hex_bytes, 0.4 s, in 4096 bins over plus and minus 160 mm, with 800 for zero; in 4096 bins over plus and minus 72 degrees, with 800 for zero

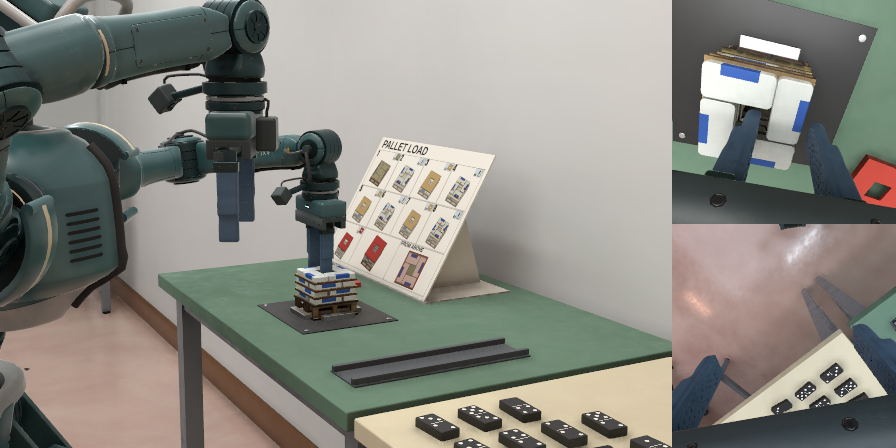R -109 184 1024, 0 100 0, 5 0 100, 110. L -29 374 1635, 0 100 0, -44 0 90, 40. Base. Camera 456, 0 18 98, 100 0 0

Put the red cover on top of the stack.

8008008008008008000007EC8137647FE8007E4A3C800800800
